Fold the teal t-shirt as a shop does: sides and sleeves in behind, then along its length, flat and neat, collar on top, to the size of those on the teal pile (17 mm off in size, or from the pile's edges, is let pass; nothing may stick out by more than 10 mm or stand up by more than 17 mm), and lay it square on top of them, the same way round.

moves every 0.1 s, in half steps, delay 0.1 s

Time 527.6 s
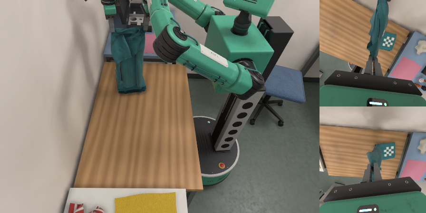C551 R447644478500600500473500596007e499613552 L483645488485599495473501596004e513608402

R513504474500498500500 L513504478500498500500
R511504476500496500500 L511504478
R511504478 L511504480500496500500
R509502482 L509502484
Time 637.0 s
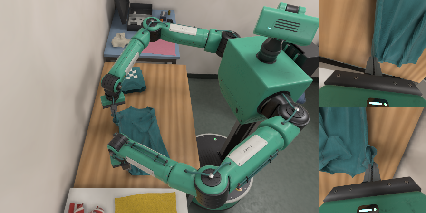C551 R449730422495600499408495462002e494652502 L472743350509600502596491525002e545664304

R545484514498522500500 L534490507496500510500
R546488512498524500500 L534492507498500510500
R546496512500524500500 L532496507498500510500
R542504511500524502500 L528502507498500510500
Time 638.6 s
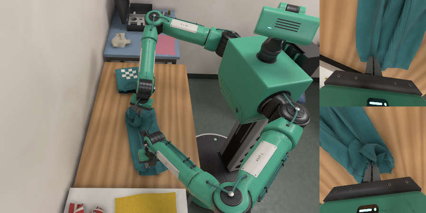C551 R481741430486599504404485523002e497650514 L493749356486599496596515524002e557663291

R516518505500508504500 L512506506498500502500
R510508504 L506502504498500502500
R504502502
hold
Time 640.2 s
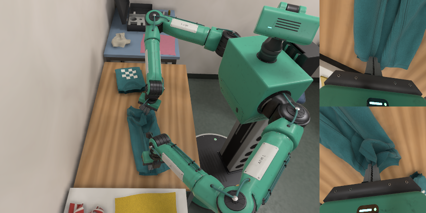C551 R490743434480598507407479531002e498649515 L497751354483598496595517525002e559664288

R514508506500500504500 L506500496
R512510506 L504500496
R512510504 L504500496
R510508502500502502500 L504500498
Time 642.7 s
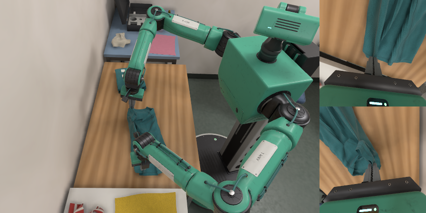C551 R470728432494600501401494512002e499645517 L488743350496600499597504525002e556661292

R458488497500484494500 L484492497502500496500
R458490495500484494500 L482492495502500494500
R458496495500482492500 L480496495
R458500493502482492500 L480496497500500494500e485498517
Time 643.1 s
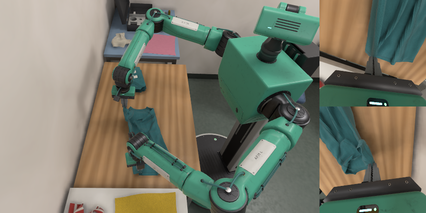C551 R460726431499600500400499500002e498646514 L484742350500600500597500525002e554661294

R460508495502482494500 L482498497500500494500e483500519
R464510493502484496500 L482498497502500494500e483502519
R472510497500488496500 L486498494
R482508497500490498500 L490498496500500496500
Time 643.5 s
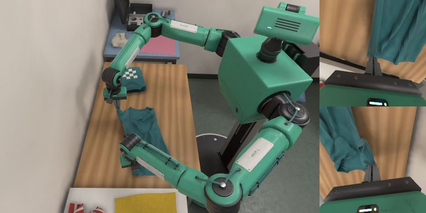C551 R452728430504600501401505488002e496649508 L479742349504600501597496525002e551661297

R492502500 L496496498500500498500
R498500500
hold
hold
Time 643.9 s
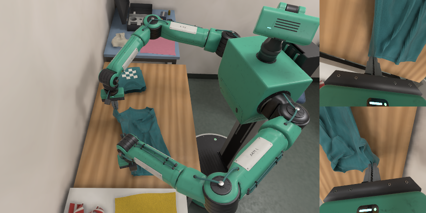C551 R450729429505600501401505485002e495651506 L478742348505600501597495525002e550661298

hold
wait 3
R510494502 L506498502
R516490505500502502500 L512498502498500502500
R524488507500504504500 L516498503498500506500
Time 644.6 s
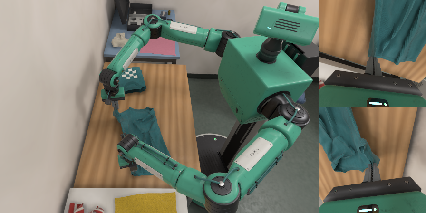C551 R451729429505600501401505485002e495651506 L479742348505600501597495525002e550661298

R530488509498506504500 L520498503498500508500
R536490509498506506500e507486522 L522500505498500508500
R538494509498506506500 L522500503498500508500
R538498509500506506500 L522502505498500506500
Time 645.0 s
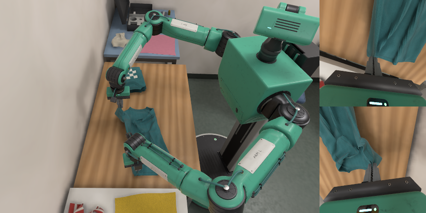C551 R457727431501600500401501489002e497648511 L482742349499600500597501525002e553661295

R538504509500506506500 L522504505498500506500
R538510509500506508500 L522508503498500506500
R536514509500506508500 L522508503498500506500
R536516509500506508500 L522508503498500506500
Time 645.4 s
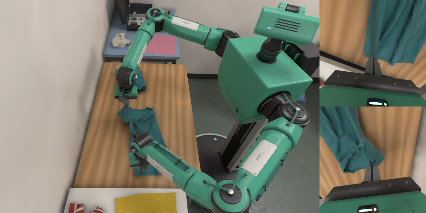C551 R465728433495600500400496494002e498647516 L487744350495600499597506525002e555661292

R536518509500506506500 L520510505
R536520507498506506500 L520510503498500504500
R534520507498504506500 L518508503498500506500
R532522507500504506500 L518508503
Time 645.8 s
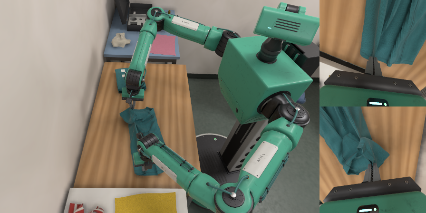C551 R472733434491600500400491498002e499647519 L490746351491600497596509525002e557662290

R532524507500506506500e500502498 L518508505500500504500e506500498
R532526505500506506500e498504494 L520510503498500504500
R530524505500506506500 L518508503498500506500
R528526505500506506500 L518508503
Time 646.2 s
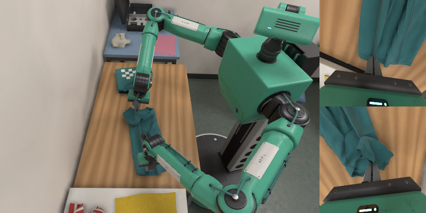C551 R478738435487599501401487502002e500648520 L494748351488599497596513525002e559662289

R528528505500508508500 L516508503500500504500
R526528505500508508500 L516508503
R522524503500506506500 L516508503498500502500
R518520501500504504500 L514506502
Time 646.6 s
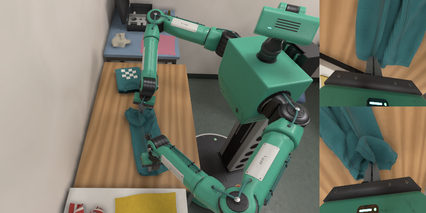C551 R483744436482598502402482507002e499651520 L497750352485599497596515525002e560663288

R514514502500504504500 L510504502
R508508502
hold
hold
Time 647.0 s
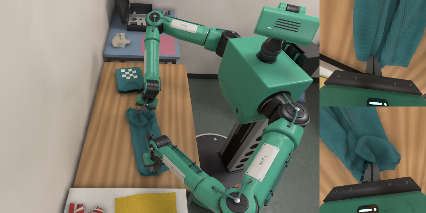C551 R485747436480598502403480509002e499653519 L498751352485599496596515525002e561664287

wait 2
R504496500500502502500
R508494500500504502500
R512494498500506502500
R514494498500508502500
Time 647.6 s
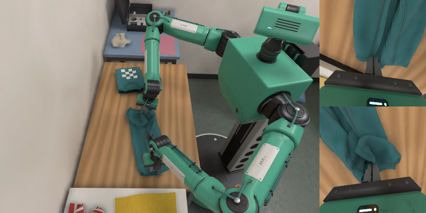C551 R486746436479598502403479511002e499653519 L498751352485599496596515525002e561663287

R516496495500508502500
R518496495500508502500
R520498495500510502500
R518498495500510504500
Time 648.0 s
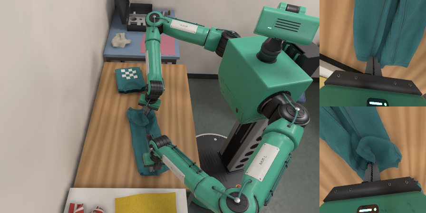C551 R489746436478598504404478516002e498653518 L498751352485599496596515525002e561663287

R518500493500510504500
R518500493502508502500
R516502495502506502500
R514504496500506502500 L502498500500500502500
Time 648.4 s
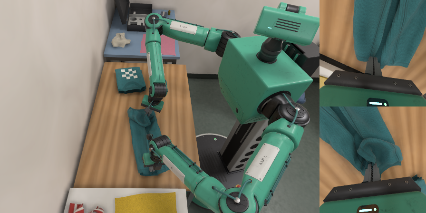C551 R492746434477597506405476522002e497654515 L498751352485599496596515525002e561663287

R512504498500506502500
R508504498500504502500
hold
hold
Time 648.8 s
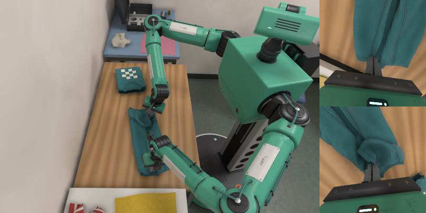C551 R494747433475597507407474525002e497655513 L498751352485599496596516525002e561663287

R502498502
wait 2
R502498500
R502502500500500498500 L502500500500500498500
R502508500498500492500e500500504 L502504502502500494500
R502514502496500486500 L502508502502500490500
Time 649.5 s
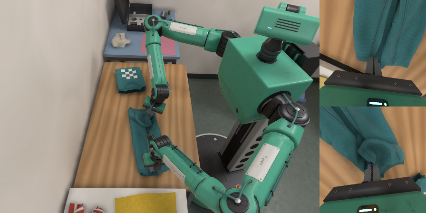C551 R494747433476597507407475525002e497655513 L498751352485599496596516525002e561664287

R502516502495500484500 L502508500504500488500
R504514502496500486510 L504506502502500490510
R508508500 L506502502
R512502498498500498507 L510500504500500500506
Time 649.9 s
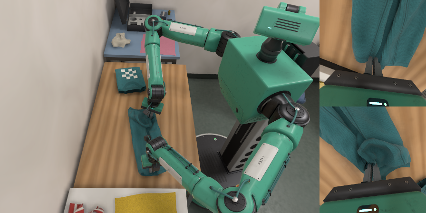C551 R494751434486599504404485526013e497656515 L498753352493600498597508525012e559665288

R512500498500500500500 L510500502
R512498498500500500508 L510498502500500500505
R512498498 L508498502
R510498498500500500506 L506496504500500500503
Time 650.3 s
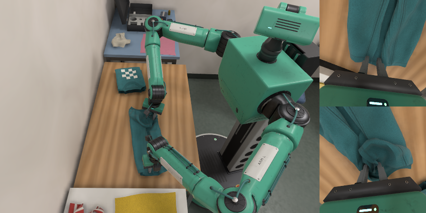C551 R496751433487599504404486526027e497657515 L500753353493600498597507525023e560665288

R510498498 L506494504
R508490498 L506486502
R506480500 L504476500
R504464502500502500497 L504464500500496500500
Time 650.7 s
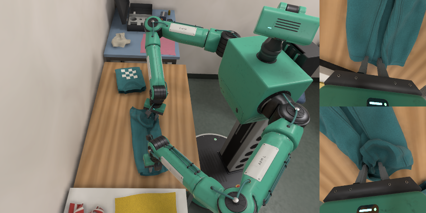C551 R498751432487599504404486526033e497657514 L501752353493600498597507525026e560664288

R502450506498506498500 L504454500502488498500e504478496
R498440512498510496500 L506450498502482496500e502474496
R493436518498512496500e513466532 L506450496502478496500
R487442526498514496497e515470533 L506454496502474496500
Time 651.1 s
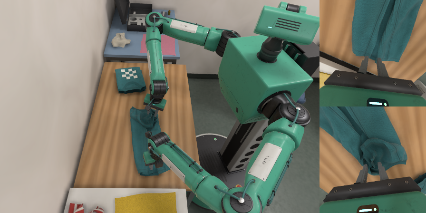C551 R498741433488599503405488530030e498652518 L502744353494600499595506532026e561660287

R481450531498518496500e517476541 L504458496502472496500
R475466537498522496500e517488539 L508468494500472496500
R467472543498522496500e522490547 L508472494500472498500
R460472551496522496495 L508470492500470498500
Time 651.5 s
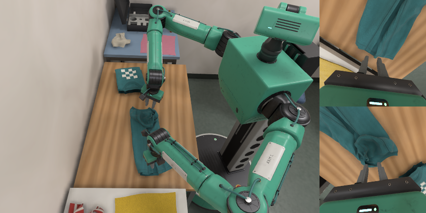C551 R494732439492600503409491541027e502647526 L503736352498600499587503550026e563656285

R456478556498524496500 L510476492502470498500
R452480556498524496500 L508476492502472498500
R450484554498524496500 L508480492500472498500
R450490552498522496500 L508484490500470498500
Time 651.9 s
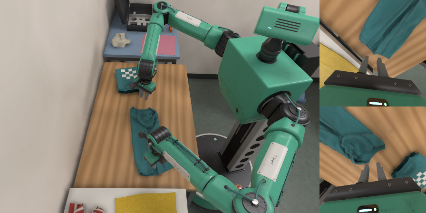C551 R485727450495600502418495556022e508646537 L504730350499600500574501567026e565654284

R452496550498522498500 L508486490500466500500
R454498548498524498497e513502520 L510488490500464500500
R452498546500524498500e508498512 L510488490500462500500
R451498542500524498500 L510490490500462500500
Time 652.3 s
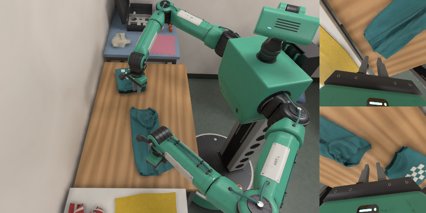C551 R474726461498600501428498569019e512647543 L505727348500600500556500583026e568653282

R453498540500522498500 L508492490500464500500
R459498533500518498500 L508494492500468500500
R469498525500514498500 L508496496500476500500e506494496
R481498517500508500500 L506498498500486500500
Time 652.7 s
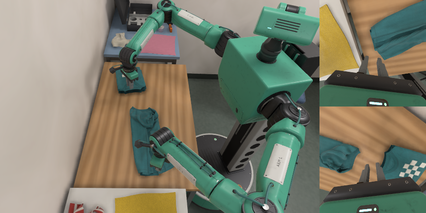C551 R464726469500600500440500580019e513648545 L506726346500600500533500594026e570653281

L502498498500494500500
hold
hold
L502498500
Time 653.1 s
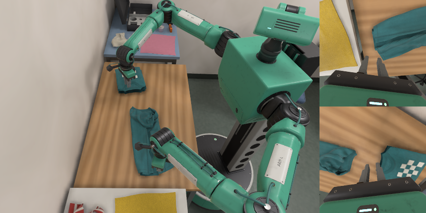C551 R462726471500600500443500582019e513648545 L507726345500600500527500596026e570652281

hold
R504498498500502500504
R510498486500504500500
R519500469500506500507
R528502451500510500500
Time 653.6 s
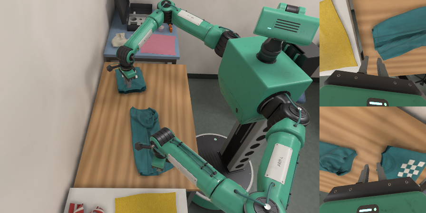C551 R462726470500600500444500583023e513648545 L507726345500600500527500596026e570652281

R534504441500512500509
R540508431500514500500e472492457
R542512429500516500508
R544514428500516500500
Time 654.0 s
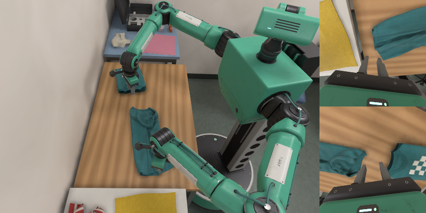C551 R468727458500600501451500587039e509648539 L507726345500600500527500596026e570652281

R542518429498516500505
R540522431498518500500
R538526435500518500500
R534532439500516500500
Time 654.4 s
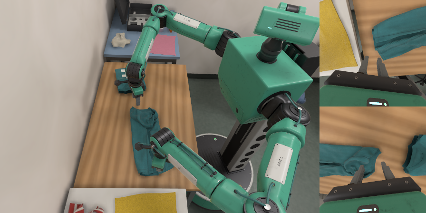C551 R477731444500600500462500592052e503648529 L507726345500600500527500596026e570652281

R530536445500516500503
R525534459500514500500e482514455
R519528471498510500500
R509528484
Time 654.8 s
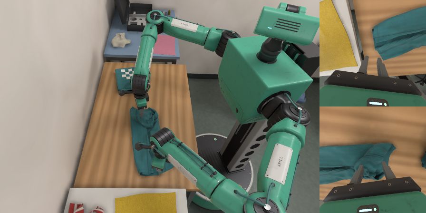C551 R483738432501600501473499596055e498652518 L507726345500600500527500596026e570652281

R500532496
R494534500
R492532498
R490528498
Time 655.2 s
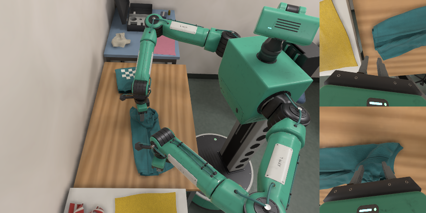C551 R483745430501600500475500597055e497655515 L507726345500600500527500596026e570652281

R488524498500500502503
R486518496
R486514496500500500504
R486510496
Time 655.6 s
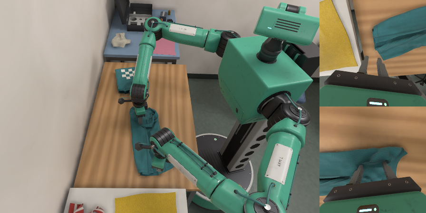C551 R480751429500600500475500597058e497658513 L507726345500600500527500596026e570652281

R486504496500500500503
R486502496
R486500498
R490500498
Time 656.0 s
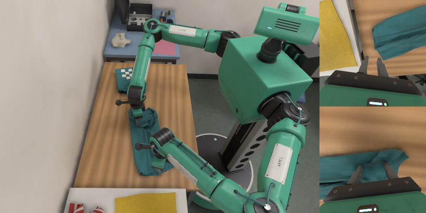C551 R477752428501600500475500597064e496660511 L507726345500600500527500596026e570652281

R492496498
R496490500
R500480502500500500497
R502468502
